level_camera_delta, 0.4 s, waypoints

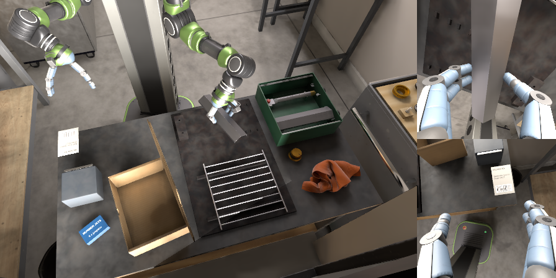R -496 763 661, 10 87 -49, -98 0 -21, 126, tips 0 -75 146, 12 74 147, -12 74 147. L 56 884 625, 2 100 -1, -82 1 -57, 54, tips 0 38 145, 12 -33 146, -12 -32 146. Base. Camera 982, 0 86 51, 100 0 0

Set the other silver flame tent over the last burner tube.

R500500500500500500500 L615455552499444500486t500491499i500506499m500507499 B500500500
